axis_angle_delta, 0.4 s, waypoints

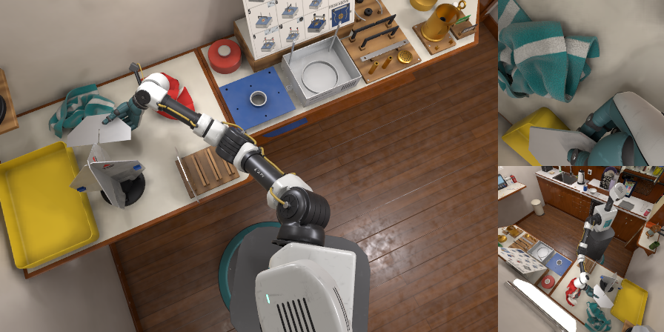R 672 -421 121, 75 65 4, 11 -7 -99, 0, tips 16 41 124, 20 53 125, 5 51 124, -12 48 121, -27 50 109. Base. Camera 134 -55 1133, 4 -28 -96, -99 -16 0

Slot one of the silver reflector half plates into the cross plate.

position: -0.1 0.6 0.0; rotation: -0.09 -0.67 0.73 5.1; thumb: 0.0 2.7 -1.3; index: 0.0 -1.9 -0.9; middle: 0.0 -0.5 -0.3; ring: 0.0 -0.3 -0.2; little: 0.1 0.0 0.0
base: 0.0 0.0 0.0
